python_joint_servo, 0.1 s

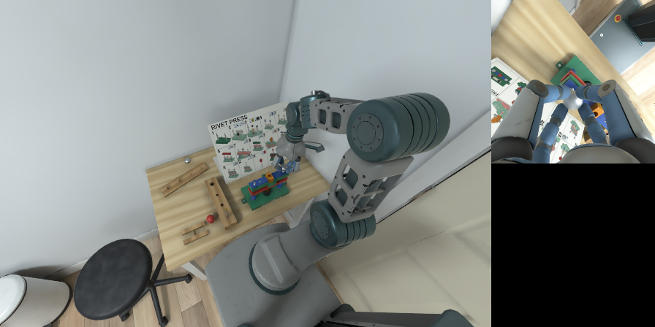R joints 93 -79 2 126 -1 52 -102, 337 -232 190, 0 1 -100, 1 100 1, 25, tips 0 -19 157, 19 0 157, 0 25 158, -25 0 158. Torso joints 588. Base. Head -28 52. Camera 7 127 793, 54 -29 -79, -47 -88 0
arm.servo_j([1.620, -1.379, 0.035, 2.205, -0.016, 0.902, -1.785])
arm.gripper.move(0.025)
arm.move_thumb(0.000, -0.019, 0.157)
arm.move_index(0.019, 0.000, 0.157)
arm.move_middle(0.000, 0.025, 0.158)
arm.move_ring(-0.025, 0.000, 0.158)
torso.move(0.588)
base.move(0.000, 0.000, 0.000)
head.move(-0.488, 0.906)

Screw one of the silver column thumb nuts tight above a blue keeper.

arm.servo_j([1.617, -1.377, 0.060, 2.221, -0.001, 0.856, -1.790])
arm.gripper.move(0.011)
arm.move_thumb(0.000, -0.007, 0.152)
arm.move_index(0.003, 0.002, 0.149)
arm.move_middle(-0.002, 0.004, 0.148)
arm.move_ring(-0.005, 0.002, 0.149)
head.move(-0.486, 0.907)
